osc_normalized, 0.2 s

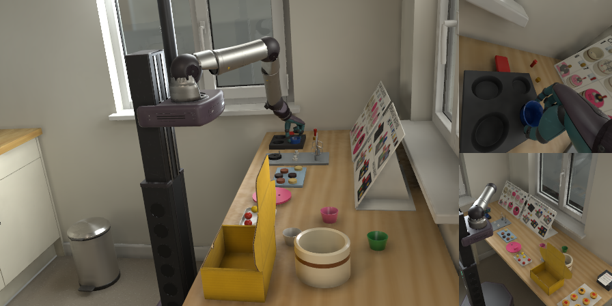R 344 572 42, 0 0 -100, 67 74 0, 33, tips 15 14 124, 15 79 125, 6 45 65, -10 42 57, -22 41 52. Base. Camera 692 -1524 719, -30 90 -32, 96 28 -10

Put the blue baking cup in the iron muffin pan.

[0.000, 0.000, 0.000, 0.000, 0.000, 0.000, 0.61, -0.001, -0.019, 0.004, -0.006, 0.023, 0.001, 0.000, 0.000, 0.000, 0.000, 0.000, 0.000, 0.000, 0.000, 0.000, 0.000, 0.000, 0.000]
